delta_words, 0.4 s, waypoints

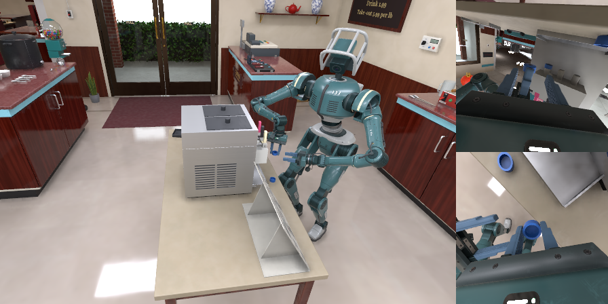R 319 829 1380, -4 100 -5, -93 -1 37, 34. L 384 838 1351, -93 10 36, -36 0 -93, 56. Base. Camera 944, 2 52 86, 100 -3 0

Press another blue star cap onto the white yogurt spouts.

R tipaway 0 close 34 L left 4 up 2 away 2 tipaway 0 B500500500
